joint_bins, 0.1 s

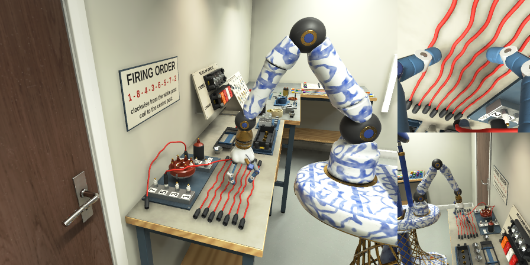R joints -17 29 -13 127 -2 21 8, 432 -1 69, 6 -12 -99, 100 -2 6, 106, tips 0 -39 147, 34 20 147, -91 53 133. Torso joints 579. Base. Camera 271 894 623, 32 -87 -37, -94 -34 -3

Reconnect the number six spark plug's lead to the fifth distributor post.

129 133 129 127 129 124 128 191 128 128 128 128 128 128 128 128 128 128 128 128 128
